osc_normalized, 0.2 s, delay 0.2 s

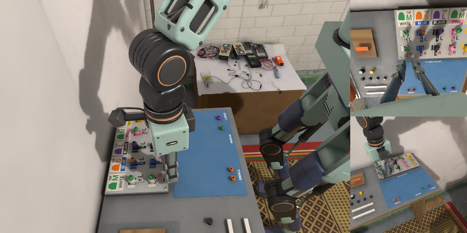R 483 323 47, 0 0 -100, 38 -93 0, 20. Base. Camera 416 611 514, 11 -69 -72, -99 -13 -4

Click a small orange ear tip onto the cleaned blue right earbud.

[-0.280, -0.087, -0.005, -0.007, 0.005, 0.410, 0.70, 0.000, 0.000, 0.000]
